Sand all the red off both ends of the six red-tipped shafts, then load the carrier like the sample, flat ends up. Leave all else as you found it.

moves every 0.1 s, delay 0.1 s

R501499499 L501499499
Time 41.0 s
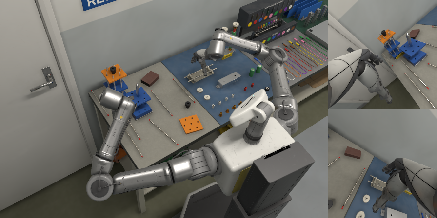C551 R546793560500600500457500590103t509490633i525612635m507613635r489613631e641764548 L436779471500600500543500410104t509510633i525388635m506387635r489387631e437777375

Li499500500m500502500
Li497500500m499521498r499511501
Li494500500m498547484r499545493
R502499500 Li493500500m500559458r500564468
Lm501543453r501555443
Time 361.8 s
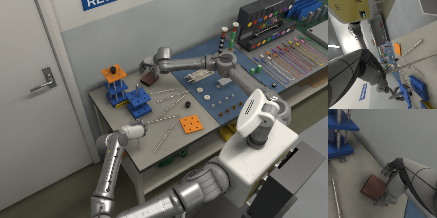C551 R473827580500600500420500560080t511503634i525599635m507599636r489600631e578764535 L467787459500541591400500500000t518458623i519441624m507451568r489454560e448769328

L501477500t501487494
Lt501488494
Lt501488494
Lt501488494
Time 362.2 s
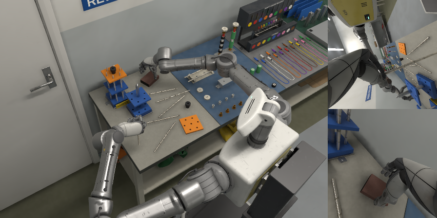C551 R473827580500600500420500560080t511503634i525599635m507599636r489600631e578764535 L466778458502539592400500503000t518458623i519441624m507451568r489454560e448766328

L502498500t501487494
L501494504500497500500t501487494
L499490509500494500500t501487494
L497484516500489500500t501487494
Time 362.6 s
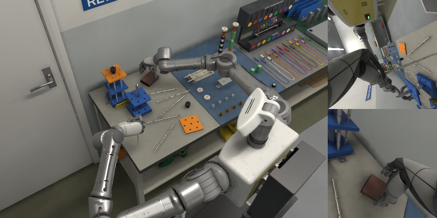C551 R473827580500600500420500560080t511503634i525599635m507599636r489600631e578764535 L466778459501539592400500501000t518458623i519441624m507451568r489454560e448766329

L495479522500486500500t501487494e494477510
L493474526501483501500t501487494e494466513
L492472529501481501500t501487494e494465516
L493470529501480501500t501487494
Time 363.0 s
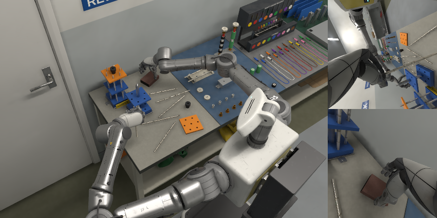C551 R473827580500600500420500560080t511503634i525599635m507599636r489600631e578764535 L463771467485539591401500483000t518458623i519441624m507451568r489454560e446757332

L494471527502482500500t501487494
L496473528502482501500t501487494
L496476531502481501500t501487494
L496480535502480501500t501487494
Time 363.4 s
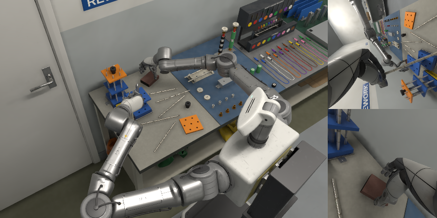C551 R473827580500600500420500560080t511503634i525599635m507599636r489600631e578763535 L458760479462539584409500459000t518458623i519441624m507451568r489454560e443748341

L497486537502480501500t501487494
L500491539502479501500t501487494
L501495540502479501500t501487494
L502497541502479501500t501487494
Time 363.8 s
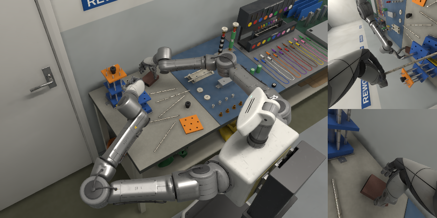C551 R473827580500600500420500560080t511503634i525599635m507599636r489600631e578763535 L455754495438537569426500433000t518458623i519441624m507451568r489454560e438763371

L502499541501480501500t501487494
L502499541501480501500t501487494
L502499540501480501500t501487494
L502500540501480502500t501487494
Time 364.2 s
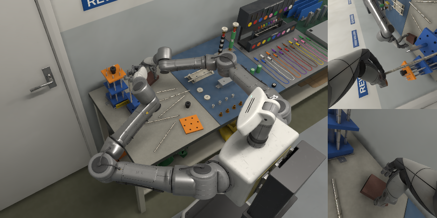C551 R473827580500600500420500560080t511503634i525599635m507599636r489600631e578763535 L454754511421536550447500415000t518458623i519441624m507451568r489454560e443768399

L501500540501480502500t501487494
L501505532500484502500t501487494
L502510520500490501500t501487494
L501510509500495501500t501487494
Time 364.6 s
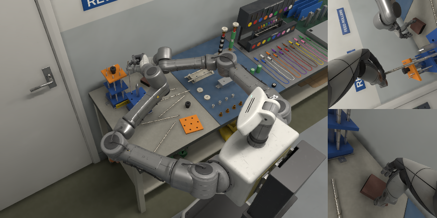C551 R473827580500600500420500560080t511503634i525599635m507599636r489600631e578763535 L454754524411535531467500406000t518458623i519441624m507451568r489454560e450767415

L500505502501498500500t501487494
Lt501487494
Lt501487494
Lt501487494
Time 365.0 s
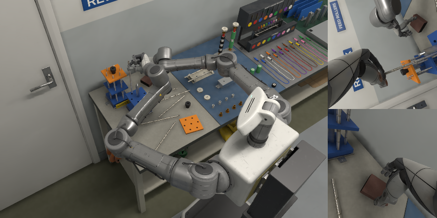C551 R473827580500600500420500560080t511503634i525599635m507599636r489600631e578763535 L454757526410534527472500404000t518458623i519441624m507451568r489454560e452769419

Lt500487494
Lt500487494
L499499498t500487494
Lt500487494
Lt500487494
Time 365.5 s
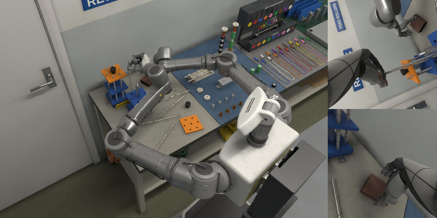C551 R473827580500600500420500560080t511503634i525599635m507599636r489600631e578763535 L453757526410534527472500404000t518458623i519441624m507451568r489454560e452769419

Lt500487494
Lt500487494
L501499499t500487494
L501501500t500487494
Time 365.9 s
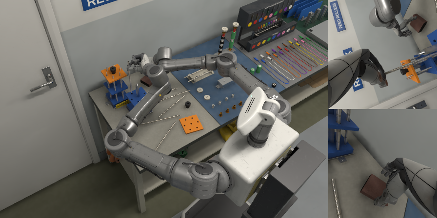C551 R473827580500600500420500560080t511503634i525599635m507599636r489600631e578763535 L453757526410534527471500404000t518458623i519441624m507451568r489454560e452769418

L500503500t500487494
L500504500t500487494
L500504500t500487494
L501504500t500487494
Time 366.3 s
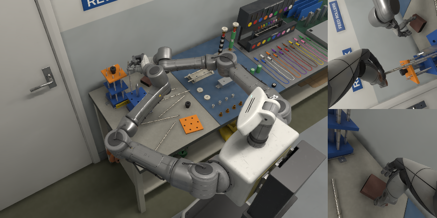C551 R473827580500600500420500560080t511503634i525599635m507599636r489600631e578763535 L453759527410534527472500404000t518458623i519441624m507451568r489454560e452770418

L501504499t500487494
L501505499t500487494
L500505499t500487494
Lt500487494
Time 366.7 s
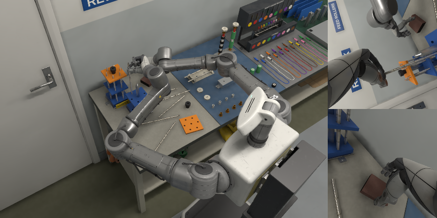C551 R473827580500600500420500560080t511503634i525599635m507599636r489600631e578763535 L453761527410534527471500404000t518458623i519441624m507451568r489454560e452771418

Lt500487494
Lt500487494
Lt500487494
L501502498t500487494
L501512498t500487494
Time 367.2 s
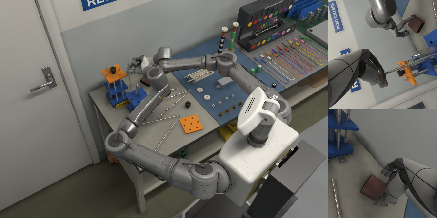C551 R473827580500600500420500560080t511503634i525599635m507599636r489600631e578763535 L453762527410534527471500404000t518458623i519441624m507451568r489454560e452772418

L502523498t500487494e500512496
L502531498t500487494
L501535498t500487494
L501535498t500487494
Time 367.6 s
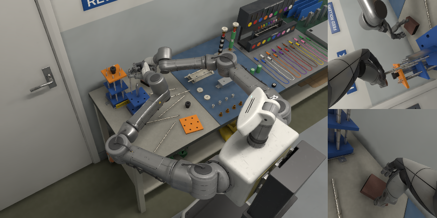C551 R473827580500600500420500560080t511503634i525599635m507599636r489600631e578764535 L453772526410534527472500404000t518458623i519441624m507451568r489454560e452776416

L501530498t500487494
L502522498t500487494
L501516499t500487494
L501514499t500487494
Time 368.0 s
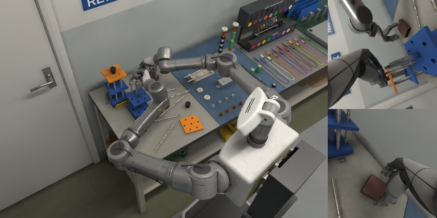C551 R473827580500600500420500560080t511503634i525599635m507599636r489600631e578763535 L453785526410534527472500404000t518458623i519441624m507451568r489454560e454786414

L500512499t500487494
Lt500487494
Lt500487494
Lt500487494
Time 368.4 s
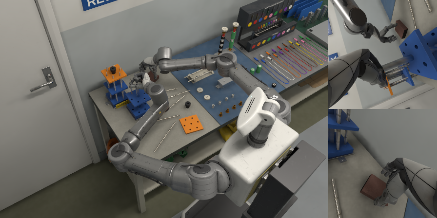C551 R473827580500600500420500560080t511503634i525599635m507599636r489600631e578763535 L453788526410534527471500404000t518458623i519441624m507451568r489454560e454788413

L501499499t500487494
Lt500492497i501507497
Lt500499500i500501500
Lt500501500i500499500
hold
Lt500501500i500499500
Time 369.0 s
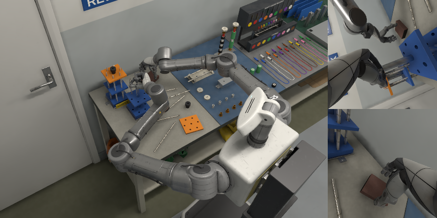C551 R473827580500600500420500560080t511503634i525599635m507599636r489600631e578763535 L453788526410534527471500404000t518458623i519441624m507451568r489454560e454788413

Lt500502500i500498500
Lt499504500i499496500m500501504r500501503
Lt499507499i499493499m500501506r500501506
Lt499507500i499493500m499500506r500501506
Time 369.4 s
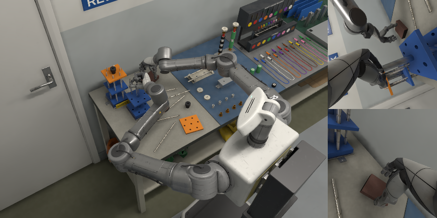C551 R473827580500600500420500560080t511503634i525599635m507599636r489600631e578763535 L453788526410534527471500404000t518460623i519439624m507451569r489454561e454788413

Lt499505500m499500503r500501506
Lt500502500m500500502r500501505
Lm500500502r500502504
Lm500500502
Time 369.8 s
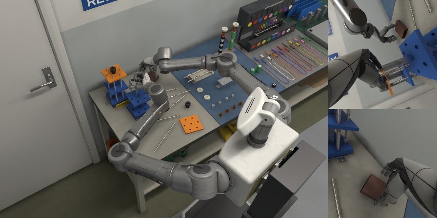C551 R473827580500600500420500560080t511503634i525599635m507599636r489600631e578763535 L453788526410534527471500404009t517467623i518432624m507452574r489456569e454788413

Lm500500502
Lm500500502
Lm500500502
L502493498m500500502
L504480498m500500502
L507471496499502499500
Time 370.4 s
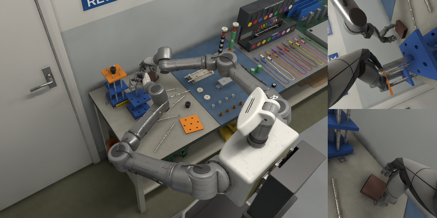C551 R473827580500600500420500560080t511503634i525599635m507599636r489600631e578763535 L453787526410534527472500404009t517467622i518431624m507452578r489457571e454788413

L513476493498506495500m500501502
L516489489497511491500e490489488
L517502488496514489500
L515510488495515489500
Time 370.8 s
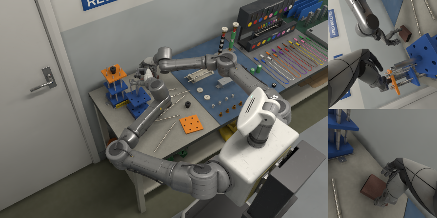C551 R474827580500600500420500560080t511503634i525599635m507599636r489600631e578763535 L459780524416542535462500408008t517467622i518431624m507453580r489457571e450782410

L514515488494515489500
L514515489493515489500
L514514489493515490500
L514514489493515490500
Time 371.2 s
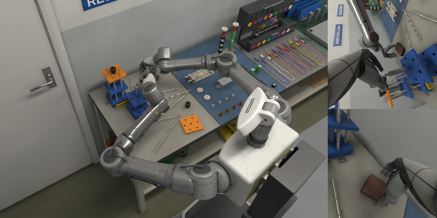C551 R473827580500600500420500560080t511503634i525599635m507599636r489600631e578763535 L465785520430555546445500416008t517467622i518431624m507453580r489457571e447781403

L514515489492515490500
L515515490491515491500
L514514490491515491500
L514514491490515491500
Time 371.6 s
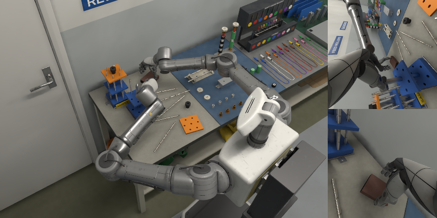C551 R473827580500600500420500560080t511503634i525599635m507599636r489600631e578763535 L471792517449568552429500430008t517467622i518431624m507453580r489457571e444777397

L514514491490515492500
L515515491490516493500
L515515491489515493500
L514515491489515494500
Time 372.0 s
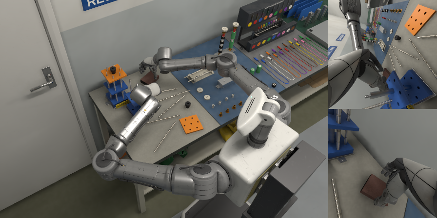C551 R473827580500600500420500560080t511503634i525599635m507599636r489600631e578763535 L479800513470581550414500449008t517467622i518431624m507453580r489457571e442770395

L515515491488515495500
L515515492488515495500
L516514492488515496500
L516514492488515496500
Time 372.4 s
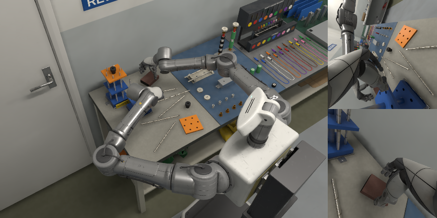C551 R473827580500600500420500560080t511503634i525599635m507599636r489600631e578763535 L484806509484589543406500466008t517467622i518431624m507453580r489457571e443768399

L516515492487515497500
L516516492487515498500
L516515492488515499500
L517515492488515499500
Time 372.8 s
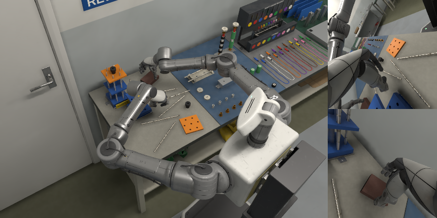C551 R473827580500600500420500560080t511503634i525599635m507599636r489600631e578763535 L491813506496596529401500487008t517467622i518431624m507453580r489457571e446769407

L516515492487515500500e515500529
L516515492487515501500e517500531
L517515493488514502500e518500530
L518516492488514502500
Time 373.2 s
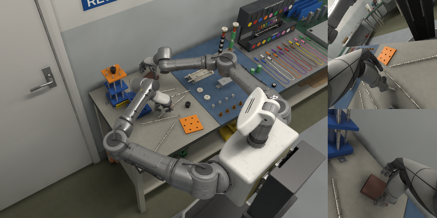C551 R473827580500600500420500560080t511503634i525599635m507599636r489600631e578763535 L498819502501599512400500508008t517467622i518431624m507453580r489457571e451769418

L517516492488515503500
L517516492488515504500
L517516493488515505500
L517515492489514505500
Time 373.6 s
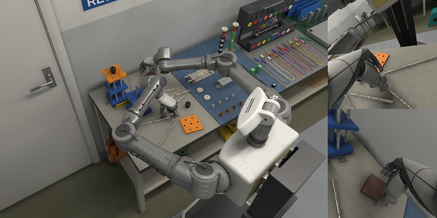C551 R473827580500600500420500560080t511503634i525599635m507599636r489600631e578763535 L504826499499600495404500529008t517467622i518431624m507453580r489457571e459770429

L515512493491513504500
L512509494493509503500
L506505496496505502500
hold
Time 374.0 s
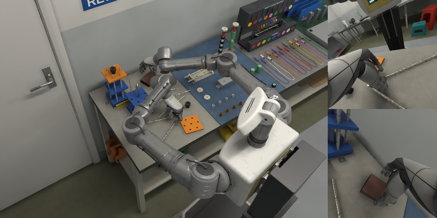C551 R474827580500600500420500560080t511503634i525599635m507599636r489600631e578763535 L510832496491598482411500546008t517467622i518431624m507453580r489457571e468772439

L500499499
hold
L501503499
L501512497500503500500
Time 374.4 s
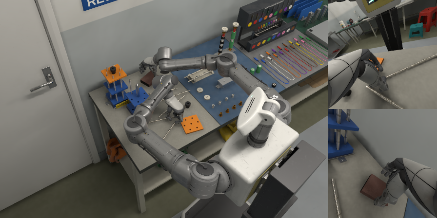C551 R473827580500600500420500560080t511503634i525599635m507599636r489600631e578763535 L510833496490598481412500547008t517467622i518431624m507453580r489457571e469772439

L501519497500504500500
L500519497501503500500
L500514498
L500507498e503502503
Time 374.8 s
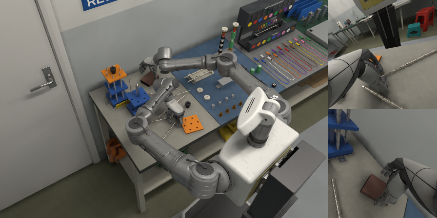C551 R474827580500600500420500560080t511503634i525599635m507599636r489600631e578763535 L511839495490598482413500550008t517467622i518431624m507453580r489457571e470776439

hold
L500501499500500500500
hold
Lt500497500i500502500
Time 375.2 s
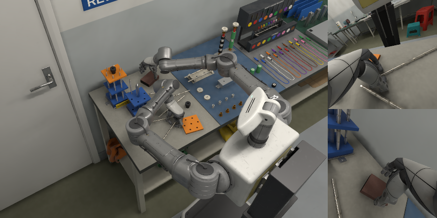C551 R474827580500600500420500560080t511503634i525599635m507599636r489600631e578763535 L511841495490598482414500551008t517467622i518432623m507453580r489457571e470776440

Lt501495500i501504500
hold
Lt501495500i500504500
Lt501496500i500504500
Lt501496501i500504501
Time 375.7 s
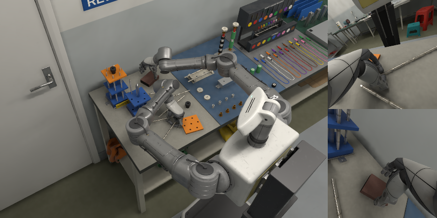C551 R474827580500600500420500560080t511503634i525599635m507599636r489600631e578763535 L511841495490598482414500551001t518462622i519436623m507453580r489457571e470776440

Lt500496501i500504501
Lt500496501i500504501
Lt500497499i500502499
Lt500496497i501504497m500500497r500499498
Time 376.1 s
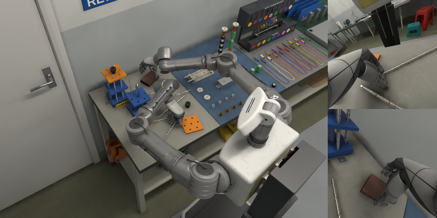C551 R474827580500600500420500560080t511503634i525599635m507599636r489600631e578763535 L511840495490598482414500551000t518458623i519439624m507453580r489457571e470776440

Lt501493497i501506497r500499497
Lt501494498m500500496
Lm500500497r500500497
hold
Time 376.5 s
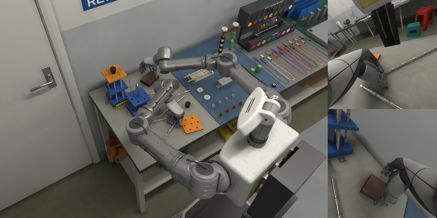C551 R474827580500600500420500560080t511503634i525599635m507599636r489600631e578763535 L511841495490598482414500551000t518457622i519440623m507453577r489456568e470776440

hold
L500494498502500499500
L499486498505500497500
L499475497510500494500
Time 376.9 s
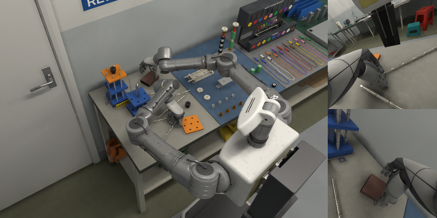C551 R474827580500600500420500560080t511503634i525599635m507599636r489600631e578763535 L511840495490598483414500551000t518457622i519440623m507453575r489456566e470776439

L498466496513500492500t500493498i501506498m500499498r500499499
L497462495516499491500t500492497i501507497m500500497r500499498
L495462496517498490500t500491497m500500497r500499497e475491473
L492464498517496490500t501490496i502508496m500500497
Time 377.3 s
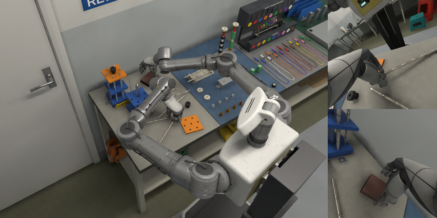C551 R474827580500600500420500560080t511503634i525599635m507599636r489600631e578763535 L510828495499600500414499550000t518457623i519440624m507453574r489455565e461773430

L490465500516494490500t501490496i502509496
L490467500516493490500t501489495i502510495m500499498r500499499
L490469499517493491500t501489495i502511495r500499498
L491471498517493492500t501488494i502511494m500499498
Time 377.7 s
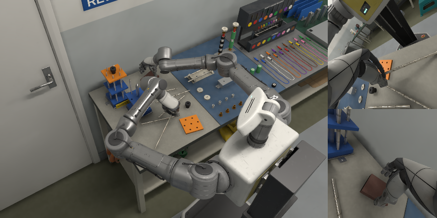C551 R473827580500600500420500560080t511503634i525599635m507599636r489600631e578763535 L507814496512596524410500544000t518457623i520440624m507452571r489455563e451771417

L492473496517493492500t501488494i501512494
L494475496518493493500t501488494r500500499e487506466
L496477495518493493500t501487495m500500499
L498479494518493493500t501487495r500499499
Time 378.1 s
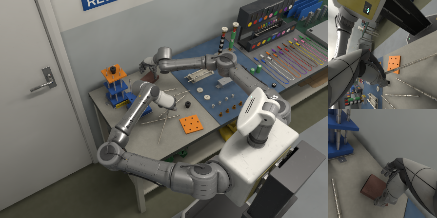C551 R473827580500600500420500560080t511503634i525599635m507599636r489600631e578764535 L504801496517584552406499533000t518457623i519441624m507451569r489454561e444773399

L499482493518493494500t501487494
L501485493518493495500t501487494
L503487492518493495500t501487494
L506490491519493495500t501487494
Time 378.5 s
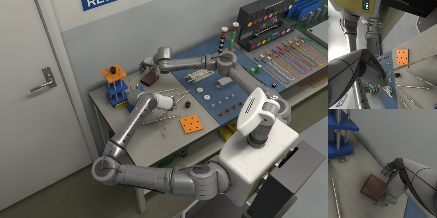C551 R473827580500600500420500560080t511503634i525599635m507599636r489600631e578764535 L503794495517569570403500524000t518457623i519441624m507452568r489453560e442777389

L508492491519493496500t501487494
L509492491518493497500t501487494
L508488493516494497500t501487494
L498473499511497498500t501487494
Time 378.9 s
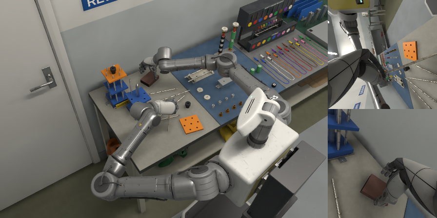C551 R473827580500600500420500560080t511503634i525599635m507599636r489600631e578764535 L506789492512545589401500513000t518457623i519441624m507452568r489453560e443787374

L485459507505499499500t501487494e495481505
L474453513502500500500t501487494e493473511
L468455516t501487494e495476515
L465457517501500500500t501487494e497481517
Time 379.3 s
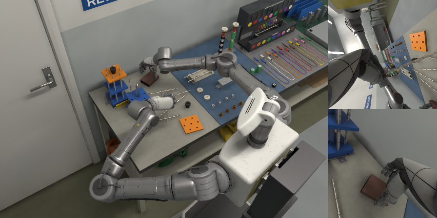C551 R473827580500600500420500560080t511503634i525599635m507599636r489600631e578764535 L500775494510538592401500511000t518457623i519441624m507452568r489453560e441781375

L464457517t501487494e498482519
L462462518501500500500t501487494e499484519
L459467520502500500500t501487494
L455480522t501487494
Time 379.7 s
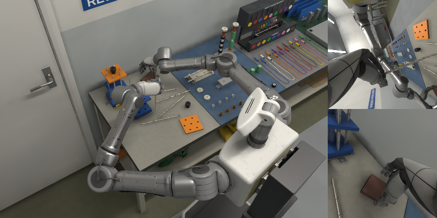C551 R473827580500600500420500560080t511503634i525599635m507599636r489600631e578764535 L485759501511537592401500512000t518457623i519441624m507452568r489453560e440773382

L452492524501499500500t501487494
L452501524501499500500t501487494
L454505522502499500500t501487494e505497524
L464508517t501487494e505499518
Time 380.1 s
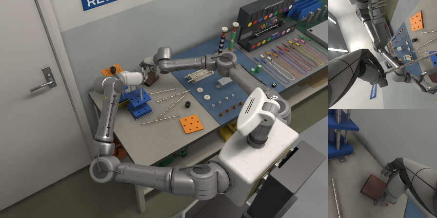C551 R473827580500600500420500560080t511503634i525599635m507599636r489600631e578764535 L465754511512535593401501512000t518457623i519441624m507452568r489453560e442771392

L476508511t501487494
L489506505t501487494
Lt501487494
Lt501487494
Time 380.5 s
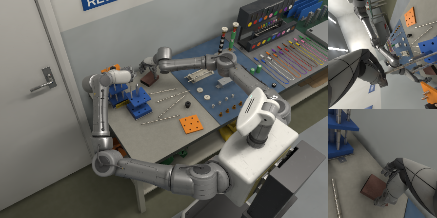C551 R473827580500600500420500560080t511503634i525599635m507599636r489600631e578763535 L453757516512534593401501512000t518457623i519441624m507452568r489453560e443771397

Lt501487494
Lt501487494
Lt501487494
Lt501487494
